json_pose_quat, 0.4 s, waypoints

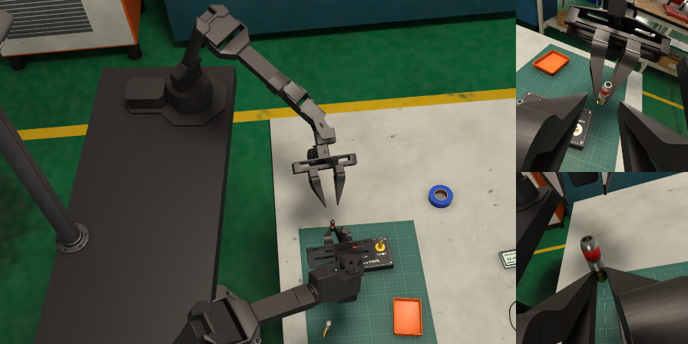R 473 -36 143, -17 84 -52, 98 19 -2, 9. L 467 22 191, 17 -87 -46, -98 -21 5, 27. Camera 458 -802 1546, -10 55 -83, 99 6 -8
{"right": {"position": [0.473, -0.036, 0.143], "rotation": [0.385, -0.560, -0.669, -0.303], "gripper": 0.009}, "left": {"position": [0.467, 0.022, 0.191], "rotation": [0.342, 0.675, -0.525, 0.390], "gripper": 0.027}}

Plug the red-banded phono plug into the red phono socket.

{"right": {"position": [0.473, -0.036, 0.144], "rotation": [0.384, -0.559, -0.669, -0.303], "gripper": 0.000}, "left": {"position": [0.471, -0.015, 0.168], "rotation": [0.351, 0.671, -0.529, 0.382]}}
